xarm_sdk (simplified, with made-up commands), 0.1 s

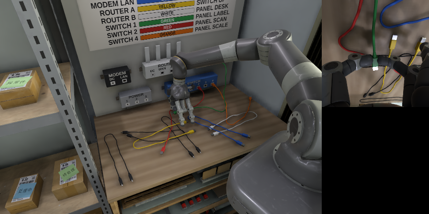R 668 -92 46, -7 12 -99, -99 13 9, 8, tips 0 -17 157, 30 105 171, 0 14 159, -30 104 172. Base. Camera 2 438 711, 68 -44 -59, -56 -82 -4
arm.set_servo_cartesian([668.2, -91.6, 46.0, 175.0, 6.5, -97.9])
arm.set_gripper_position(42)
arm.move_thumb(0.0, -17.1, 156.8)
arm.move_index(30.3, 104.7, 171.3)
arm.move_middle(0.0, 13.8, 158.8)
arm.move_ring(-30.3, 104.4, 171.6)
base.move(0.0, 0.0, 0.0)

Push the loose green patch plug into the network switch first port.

arm.set_servo_cartesian([668.5, -92.0, 52.9, 174.8, 6.4, -97.9])
arm.set_gripper_position(0)
arm.move_thumb(0.0, -8.8, 152.6)
arm.move_index(30.3, 96.6, 175.9)
arm.move_middle(0.0, 0.7, 152.4)
arm.move_ring(-30.3, 96.8, 175.6)
base.move(0.1, 0.0, 0.0)
